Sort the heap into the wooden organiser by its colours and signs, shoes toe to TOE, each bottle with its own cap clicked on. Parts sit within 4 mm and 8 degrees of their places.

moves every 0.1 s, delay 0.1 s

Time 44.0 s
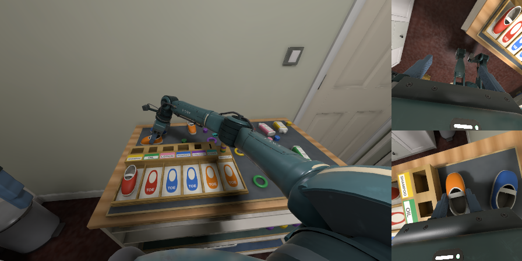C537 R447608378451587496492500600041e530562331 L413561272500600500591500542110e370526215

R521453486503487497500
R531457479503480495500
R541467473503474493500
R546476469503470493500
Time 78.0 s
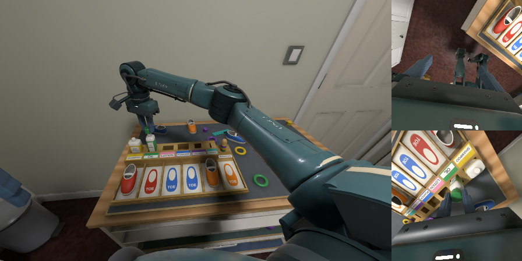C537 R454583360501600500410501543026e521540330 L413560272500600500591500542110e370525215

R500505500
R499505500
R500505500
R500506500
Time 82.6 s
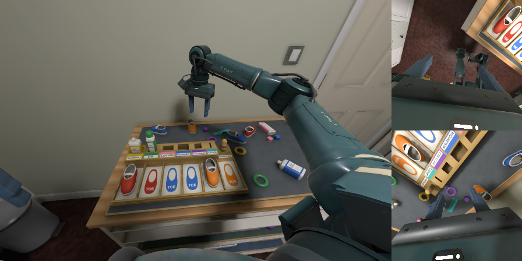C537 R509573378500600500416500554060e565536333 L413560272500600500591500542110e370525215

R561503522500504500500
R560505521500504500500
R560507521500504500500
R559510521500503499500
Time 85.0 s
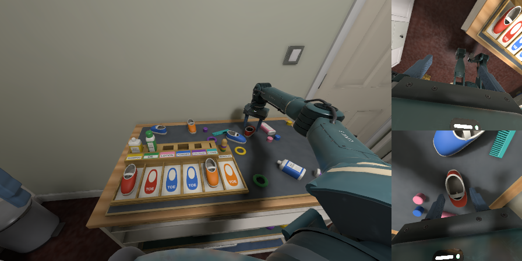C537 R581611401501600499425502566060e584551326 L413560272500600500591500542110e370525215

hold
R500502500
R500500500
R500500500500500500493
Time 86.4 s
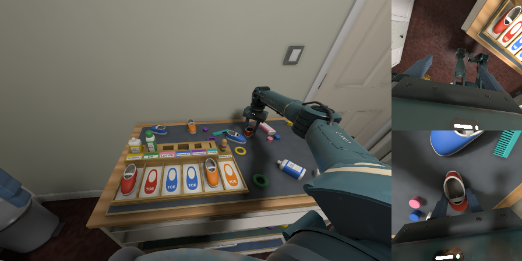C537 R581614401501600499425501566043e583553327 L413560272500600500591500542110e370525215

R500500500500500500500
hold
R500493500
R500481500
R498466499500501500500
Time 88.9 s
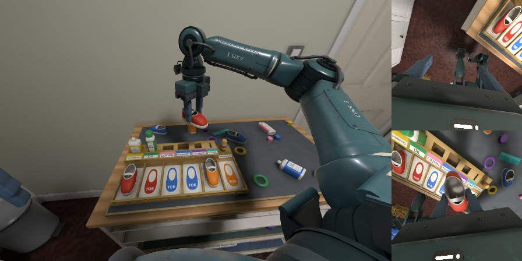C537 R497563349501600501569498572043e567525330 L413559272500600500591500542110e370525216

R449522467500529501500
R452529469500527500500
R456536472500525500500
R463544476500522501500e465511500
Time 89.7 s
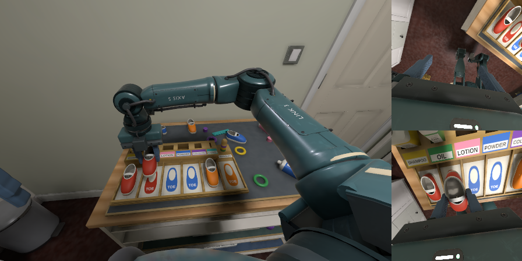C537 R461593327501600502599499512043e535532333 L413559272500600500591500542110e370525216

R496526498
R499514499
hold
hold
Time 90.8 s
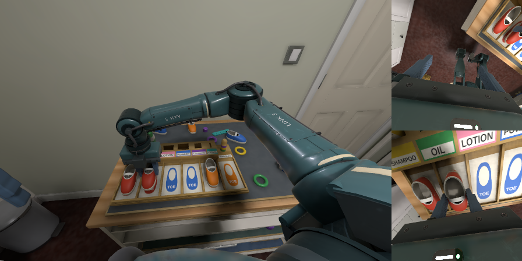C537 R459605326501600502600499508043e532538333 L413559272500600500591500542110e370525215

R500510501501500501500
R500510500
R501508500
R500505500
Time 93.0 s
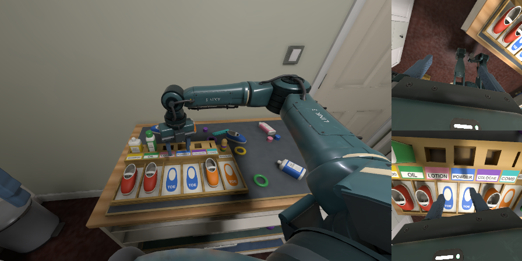C537 R488595344500600503593499537060e560535333 L413559272501600500591500542110e370525215

R554497536500483499500
R554498535500484499500
R554498535500484500500
R554499535500483500500
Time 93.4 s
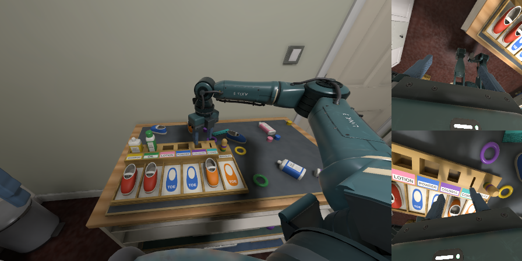C537 R512593359500600501582499558060e578536328 L413559272500600500591500542110e370525215

R554500536500483499500e524502488
R554501536500483499500e521501488
R554502536501483500500e517501490
R553506535500484500500e512506493
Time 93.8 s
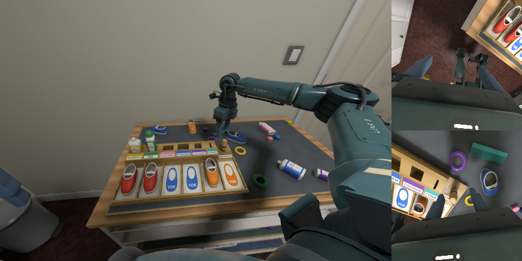C537 R536594374500600501565499576060e590538323 L413560272500600500591500542110e370525215

R550509534500485499500e507506495
R539517526500488499500
R525522517501492500500
R511520508501495500500
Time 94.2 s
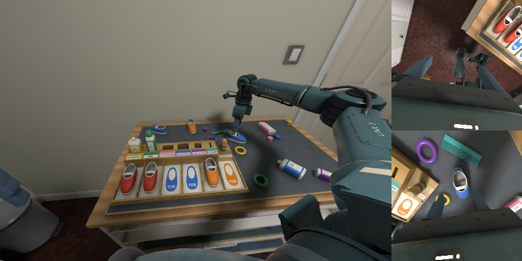C537 R555599385501600500549500587060e593540321 L413559272500600500591500542110e370525215

R503513502
R499506500
hold
hold
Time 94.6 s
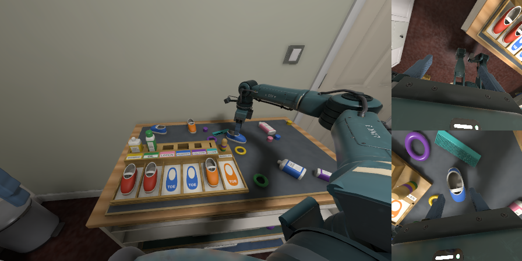C537 R557604386501600501547499589060e593542321 L413559272500600500591500542110e370525216

hold
R499507500
R499514501
R500519501
R500518501
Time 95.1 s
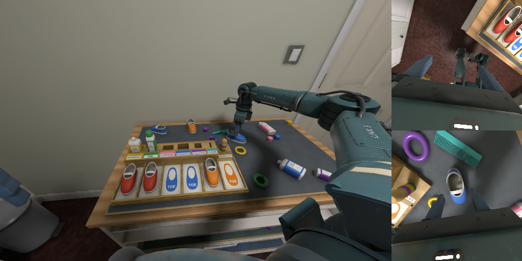C537 R557606387501600501547499589060e593543321 L413559272500600500591500542110e370525216

R500516500
R500512500
R500507500
hold
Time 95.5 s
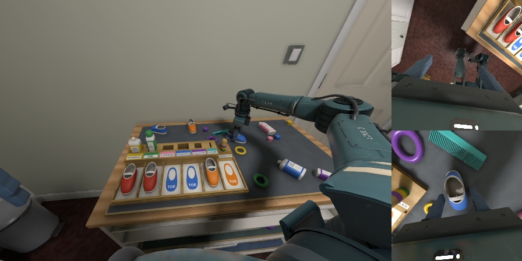C537 R557613387501600501546499589060e592545322 L413559272500600500591500542110e370525216

hold
R500499500500500500493
hold
R500500500500500500493
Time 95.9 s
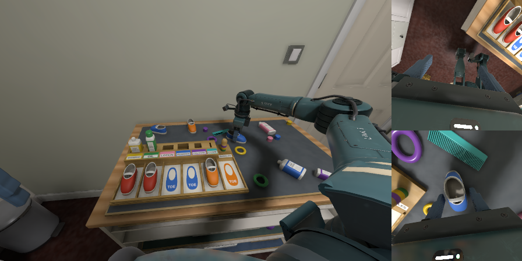C537 R557614387501600501546499589055e592545322 L413559272500600500591500542110e370525216

R500500500500500500493
R500500500500500500493
R500500500500500500493
hold
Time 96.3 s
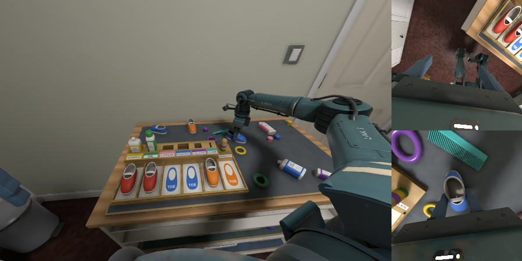C537 R557614387501600501546499589043e592545322 L413559272500600500591500542110e370525216

R500500500500500500493
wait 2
R500487500
R499473499500501500500
R495457495500503500500
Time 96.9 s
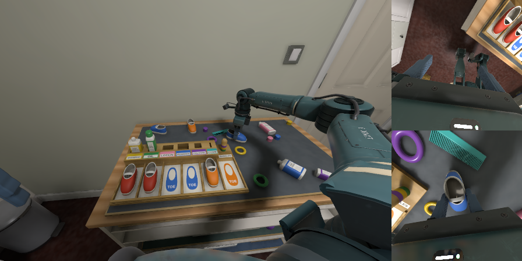C537 R556610387501600501547499588043e592545322 L413559272500600500591500542110e370525215

R490449489500505500500
R480449479500510500500e504481496
R470457468499515500500
R462469460499519499500
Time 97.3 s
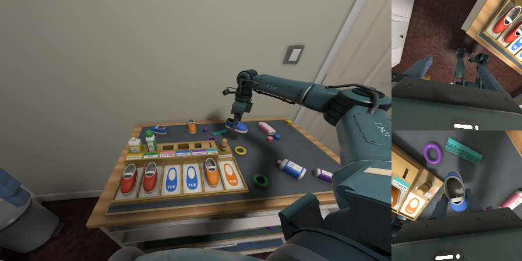C537 R548588379501600501559499581043e595537320 L413559272500600500591500542110e370525216

R458479456499521500500
R455487454500522500500
R454493453500523500500
R454499453500523500500e486492508
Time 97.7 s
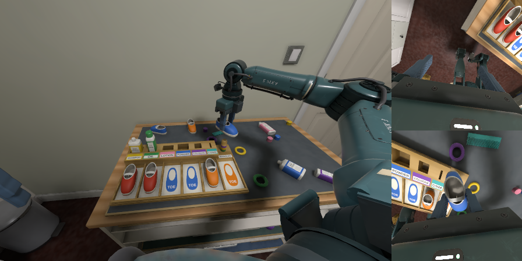C537 R529582360502600502581498558043e592534321 L413560272500600500591500542110e370525216

R454503453499523501500e481491510
R455509453499523501500
R456516454500522501500
R459526458500521500500
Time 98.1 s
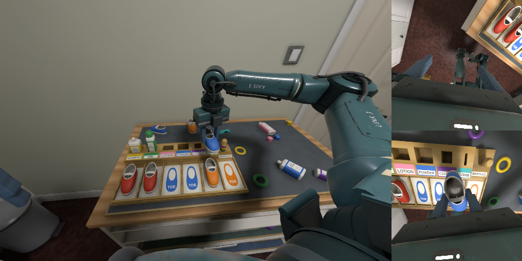C537 R512584343501600502595498532043e586532324 L413560272500600500591500542110e370525216

R465535464499518500500
R475540474499513501500
R485538484500508501500
R493528493e492509504
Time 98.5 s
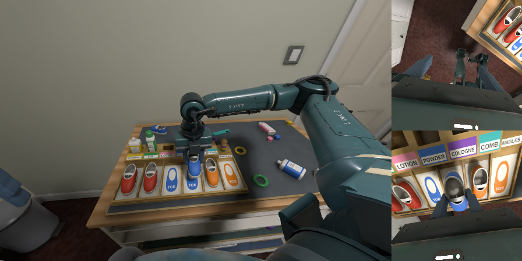C537 R498599330502600502599498510043e573535330 L413560272500600500591500542110e370525215

R497516498e496505502
R499507500e499501500
hold
R500500500500501500500
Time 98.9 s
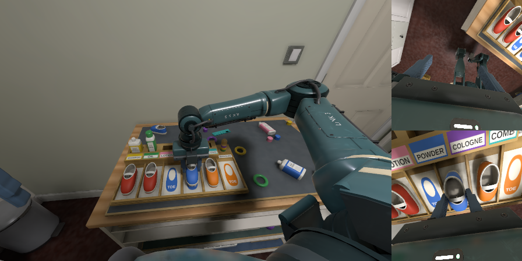C537 R497604329501600502600499508043e570536331 L413559272500600500591500542110e370525215

hold
hold
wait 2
R501504501
R501508501500500501500
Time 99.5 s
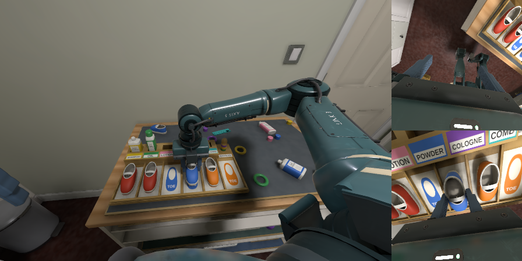C537 R497604329501600502600499508043e570537331 L413558272500600500591500542110e370525216

R500510500
R500510500
R500508500
R500505500
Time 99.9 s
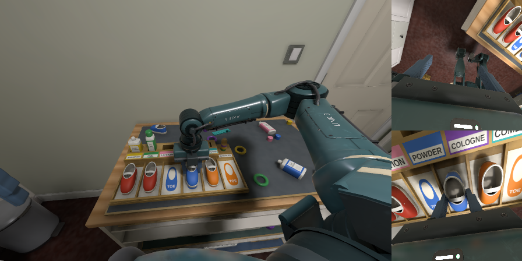C537 R497608329500600502600499508043e570538332 L413558272500600500591500542110e370525216

hold
hold
hold
R500500500501500500513
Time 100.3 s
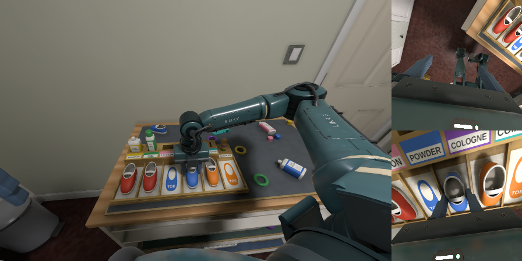C537 R497609329500600502600499508043e570539332 L413559272500600500591500542110e370525216

hold
hold
hold
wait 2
R501485500
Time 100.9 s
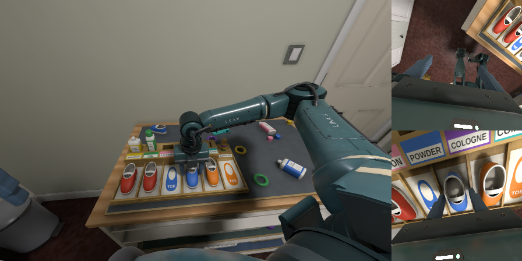C537 R497609329500600503600499508056e570539332 L413559272500600500591500542110e370525216

R506472500500498500500
R524473499500494500500
R543483497499490499514
R554490497499488499500
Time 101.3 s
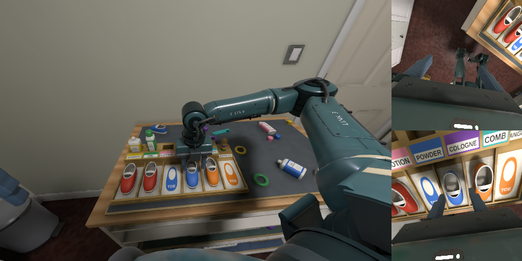C537 R504600328500600503599499513056e581536327 L413559272501600500591500542110e370525216

R556495497500488500500
R557498497500487500500
R557500497499487499500
R556502497499487499500
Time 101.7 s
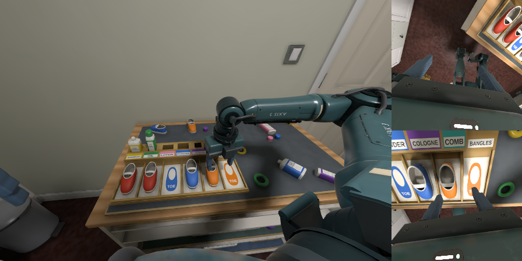C537 R525598327500600502596500529070e599539316 L413559272501600500591499542110e370525216

R555504497500488499500
R555507497500488499500
R553511497499488499500
R544517497499490499500e520514454
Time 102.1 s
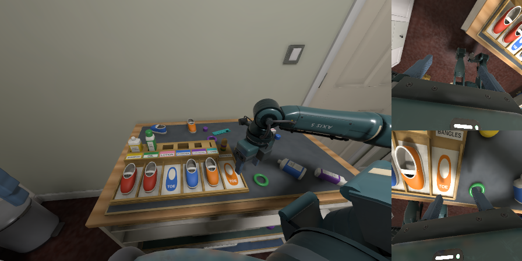C537 R549599325500600501589499546070e617545294 L413558272501600500591500542110e370525216

R532521498500492500500e511510467
R517518500e506506481
R508512500500498499500
hold
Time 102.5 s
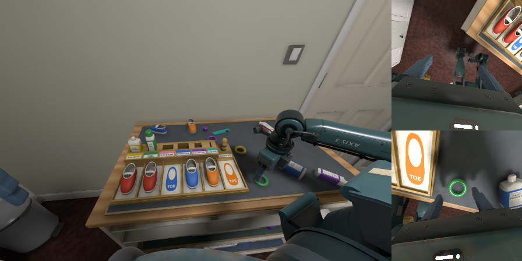C537 R563607323500600501583500556070e623549279 L413558272500600500591500542110e370525216

R500501500
hold
hold
R499506500
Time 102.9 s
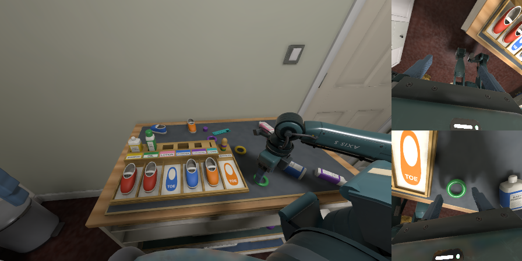C537 R564608323501600501582499557070e623549279 L413558272500600500591500542110e370525216

R499512500
R500516500
R500515500
R500513500
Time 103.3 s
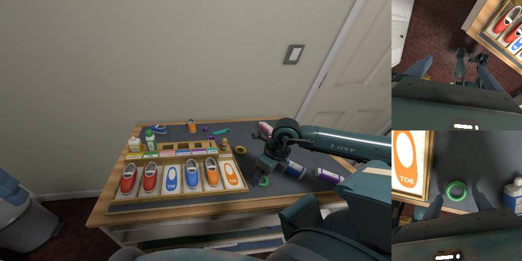C537 R564613323501600501582499557070e623549279 L413558272500600500591500542110e370525216

R500510501
R500506501
R500502500
hold
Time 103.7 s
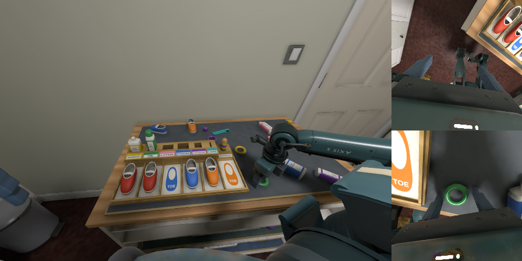C537 R564617324501600501582499557069e623549280 L413558272500600500591500542110e370525216

R500500500500500500493
hold
R500500500500500500493
R500500500500500500493
hold
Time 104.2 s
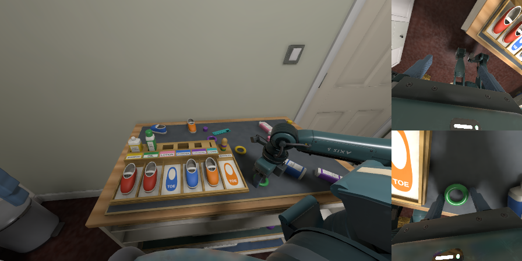C537 R564617324501600501582499557062e623549280 L413558272500600500591500542110e370525216

R500500500500500500493
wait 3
R500500500500500500493
hold
hold
R500488500
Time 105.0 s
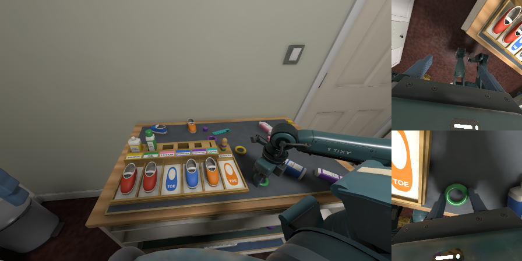C537 R564617324501600500582499557053e623549280 L413558272500600500591500542110e370525216

R498477502500499500500
R489472514500495500500
R480472528500490500500
R473474537500486500500
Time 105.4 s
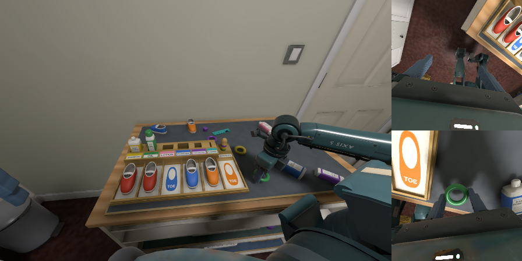C537 R562609326501600501581499559053e622548283 L413558272500600500591500542110e370525216

R471476539500485500500
R470477539500485500500
R470478540500485500500e472483538
R470480540501485500500
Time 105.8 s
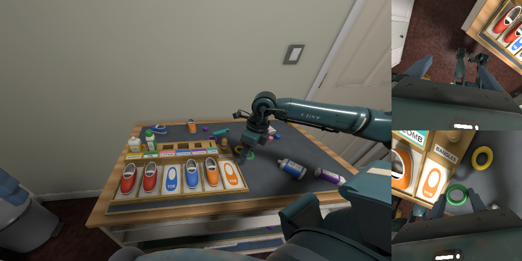C537 R549597344501600500564500577053e609541306 L413558272500600500591500542110e370525216

R471483540501485500500
R474492535500486500500
R479500528500489500500
R487505517501494500500
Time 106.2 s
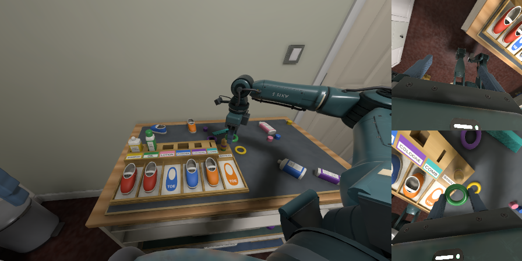C537 R538592359501600500549500587053e599537316 L413559272500600500591500542110e370525216

R494506508501497500500
R499505502
hold
hold
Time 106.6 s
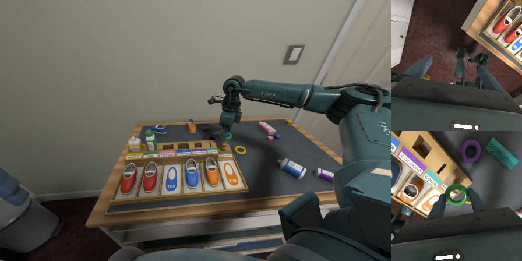C537 R535594364501600501543499590053e595537319 L413559272500600500591500542110e370525216

hold
R500503500500500501500
R500506501
R500511501
R500516500
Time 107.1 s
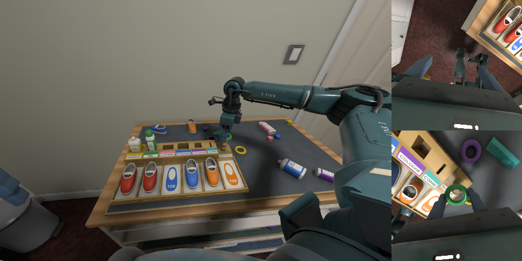C537 R535595364500600501543499590053e595538319 L413559272500600500591500542110e370525216

R500519499
R500519500
R500520500e500501500
R500520500e499502501
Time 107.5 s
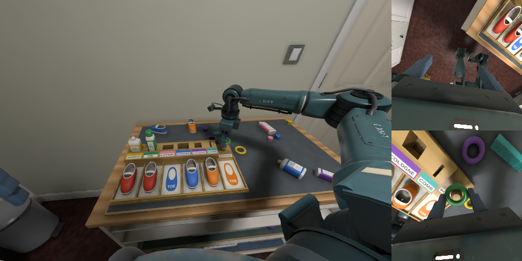C537 R535603364501600501543499590053e595540320 L413559272500600500591500542110e370525216

R500518500
R500516500
R500514500
R500510500
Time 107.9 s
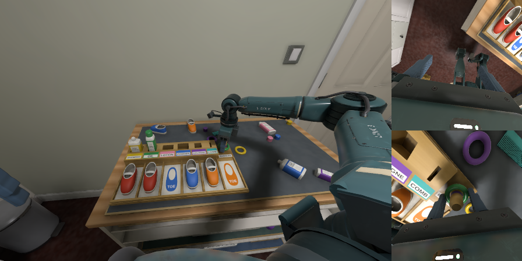C537 R535611364501600501543499590053e594542320 L413559272500600500591500542110e370525216

R500505500
hold
hold
R500500500500500500510
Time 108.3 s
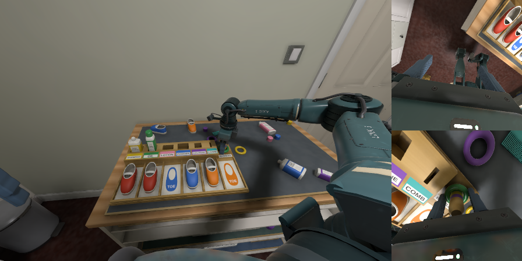C537 R535614364501600501543499590053e594543320 L413559272500600500591500542110e370525216

hold
hold
hold
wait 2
R500486500
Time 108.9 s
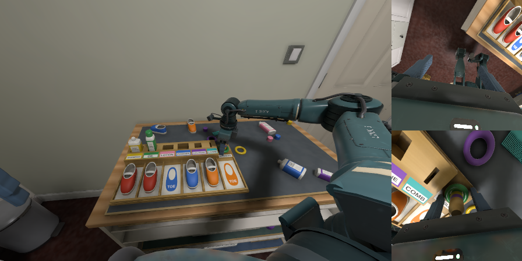C537 R535614364501600501543499590063e594543320 L413559272500600500591500542110e370525216

R500472500
R500459500
R502454500
R513456501500500500500
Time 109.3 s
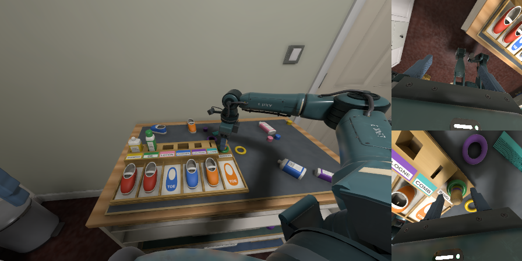C537 R535603364500600501543499590063e595540320 L413559272500600500591500542110e370525216

R525463501500500500506
R537482501
R542504501
R536525501
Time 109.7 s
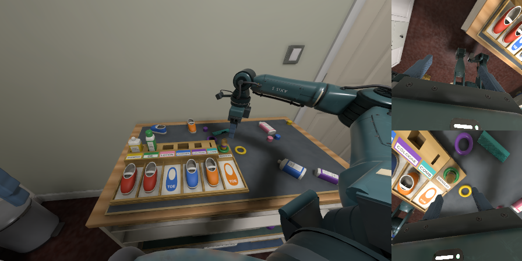C537 R544589364500600501543499590069e601538315 L413559272500600500591500542110e370525216

R524538501
R513541501
R506535500e501503498
R502523500
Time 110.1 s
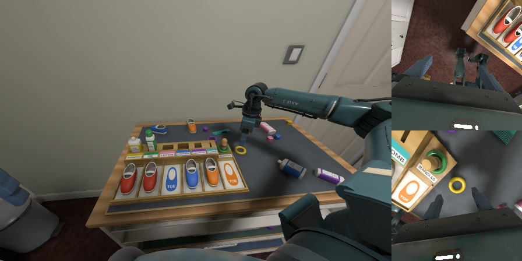C537 R556602364500600500543499590069e607542309 L413559272500600500591500542110e370525216

R501512500
R500506500
hold
hold
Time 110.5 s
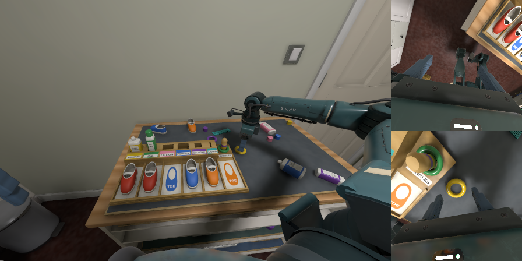C537 R557609364500600501543499590069e607542309 L413558272500600500591500542110e370525216

hold
R500506500
R500512500
R500515500
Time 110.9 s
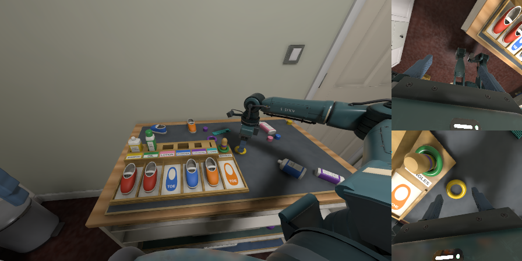C537 R557610364500600501543499590069e607543309 L413558272500600500591500542110e370525216

R499515500
R500513500
R500510500
hold
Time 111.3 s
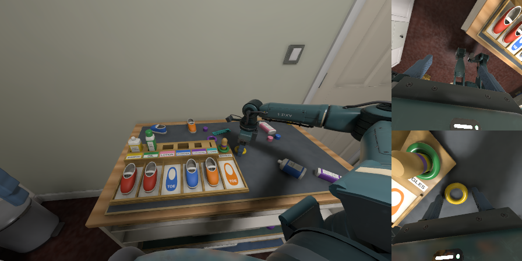C537 R557616364501600501543499590069e606544310 L413558272500600500591500542110e370525216

R500502500
hold
R500500500500500500493
hold
R500500500500500500493
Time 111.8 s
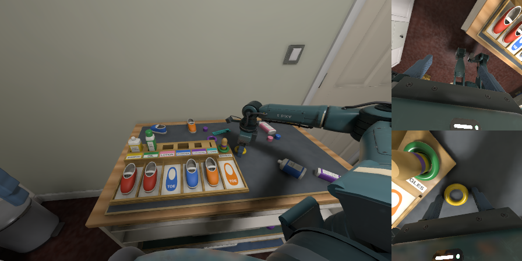C537 R556617364501600501543499590065e606544310 L413558272500600500591500542110e370525216

R500500500500500500493
R500500500500500500493
R500500500500500500493
hold
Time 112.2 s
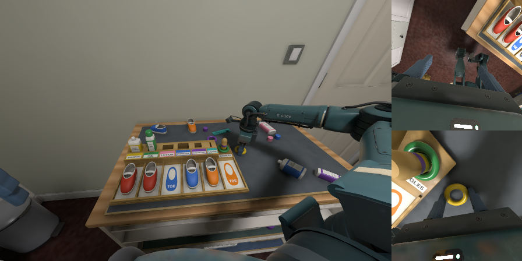C537 R556617364501600501543499590053e606544310 L413558272500600500591500542110e370525216

hold
R500500500500500500493
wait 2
R500490500
R500478500
R498466500
